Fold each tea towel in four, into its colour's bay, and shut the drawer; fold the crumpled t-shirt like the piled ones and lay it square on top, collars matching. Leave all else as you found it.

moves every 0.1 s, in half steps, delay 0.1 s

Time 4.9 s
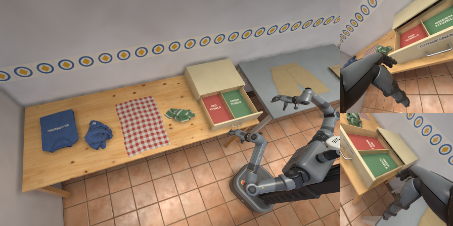C560 R767832477500600501432499573096t517487622i529606624m506607625r482607621e865818446 L666850402501600499568499427096t517513622i529394623m506393625r482393621e670839301

hold
B501500502
B503500509
B506500519
B509500530
L496502499 B512500538
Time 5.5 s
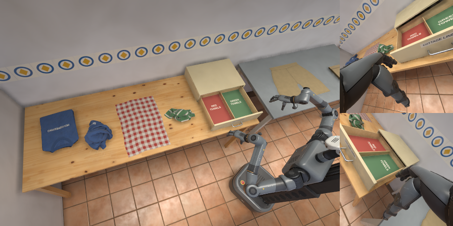C560 R761832477499600501430499571096t517487622i529606624m506607625r482607621e862818449 L663850399500600499570499429096t517513622i529394623m506393625r482393621e670839299

R496500499 B515501546
R496500499 L499500498 B518501553
B520501560
B522501565
B523502571
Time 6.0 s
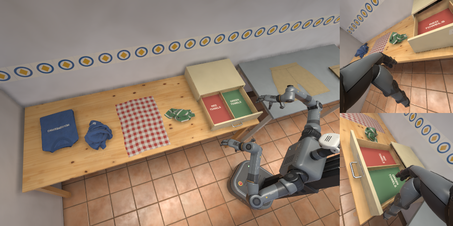C560 R728833474499600500417499556096t517487622i529606624m506607625r482607621e835818465 L646850378501600500583499444096t517513622i529394623m506393625r482393621e672839284

L499500498 B525502576
R499498498 B526502579
B527502580
B527502582
B527502582
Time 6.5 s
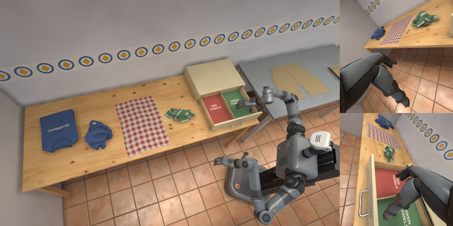C560 R680832459499600500405499530096t517487622i529606624m506607625r482607621e787817480 L630850343501600500595499470096t517513622i529394623m506393625r482393621e682839260

B527502581
B527502579
B526502576
B524502572
B522502567
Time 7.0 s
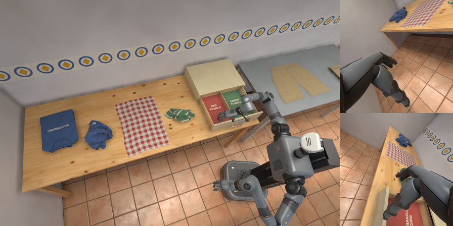C560 R638832429499600500400499501096t517487622i529606623m506607625r482607621e733817481 L624850304501600500600499499096t517513622i529394623m506393625r482393621e699839240

B520502561
B518502554
B516501546
R501500502 L501500502 B514501538
B511501531
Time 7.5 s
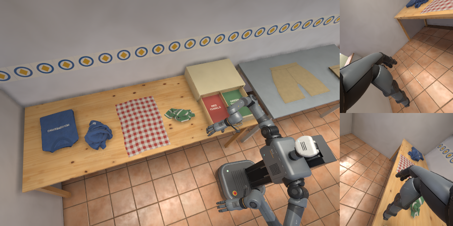C560 R615832401499600500402499480096t517487622i529606623m506607625r482607621e694817471 L627850276501600500598499520096t517513622i529394623m506393625r482393621e715839229

L499498502 B507501523
L499498502 B504501514
R503500503
B504501501
R501500502 B510501500
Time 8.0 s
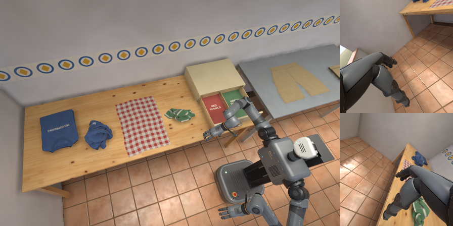C560 R610832393499600500403499474096t517487622i529606623m506607625r482607621e682818466 L629850269501600500597499526096t517513622i529394623m506393625r482393621e720839226

B517501500
L494504498 B523501498
B529501496
B535500495
B541500494
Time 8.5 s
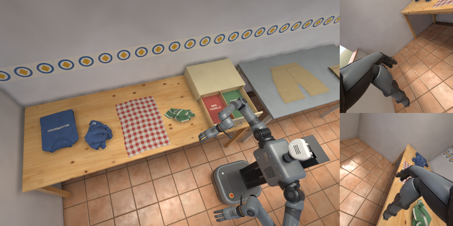C560 R598832389499600500404499473096t517487622i529606623m506607625r482607621e672818463 L618850265501600500596499527096t517513622i529394623m506393625r482393621e711839223

B546500495
B551500496
B555500496
B559499496
B563499496
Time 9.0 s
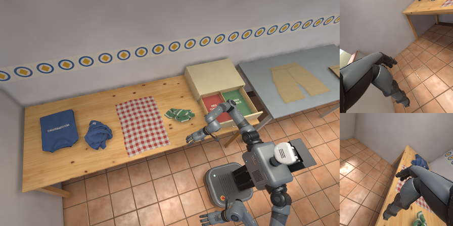C560 R572832382499600500404499473096t517487622i529606623m506607625r482607621e648818457 L592850258501600500596499527096t517513622i529394623m506393625r482393621e686839216

B566499497
B569499498
B571499499
B572499499
B573499500
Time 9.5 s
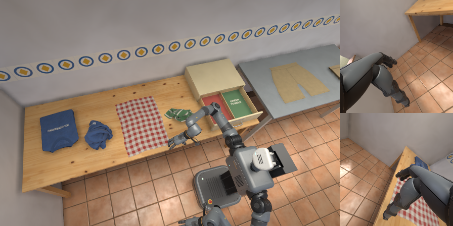C560 R537832373499600500403499474096t517487622i529606623m506607625r482607621e614818447 L556850249501600500597499526096t517513622i529394623m506393625r482393621e651839207

B574499501
B574500502
B573500502
B572500501
B570500500
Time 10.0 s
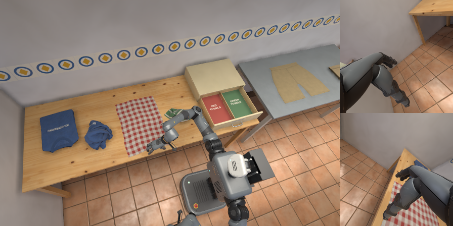C560 R499833363499600500403499474096t517487622i529606623m506607625r482607621e575818437 L518850238501600500597499526096t517513622i529394623m506393625r482393621e613839197

B568500501
B565500501
B561500500
B557500500
B553500500
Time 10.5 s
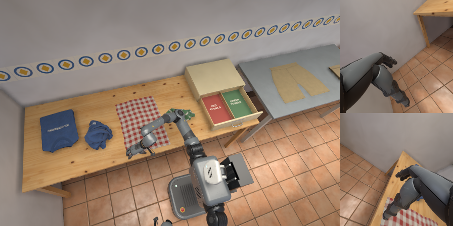C560 R465833353499600500403500474096t517487622i529606623m506607625r482607621e541818428 L484850229501600500597499526096t517513622i529394623m506393625r482393621e578839187

B549500500
B543500500
B538500500
B532500500
B526500500
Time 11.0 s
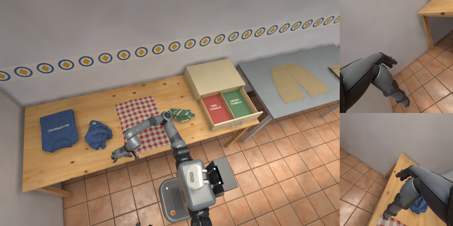C560 R441833347499600500403499474096t517487622i529606623m506607625r482607621e516818421 L461850223501600500597499526096t517513622i529394623m506393625r482393621e554839180

B520500500
B514500500
B507500500
B502500499
B501500494
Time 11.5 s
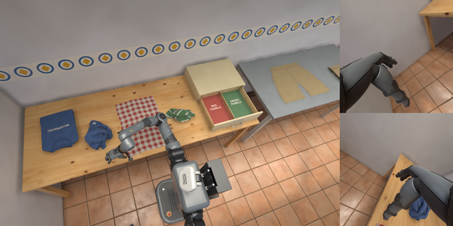C560 R434833345500600500403500474096t517487622i529606623m506607625r482607621e507818419 L453850221501600500597499526096t517513622i529394623m506393625r482393621e544839178

B503500487
B505500478
B507499470
R499500504 L498500501 B509499463
B511499457
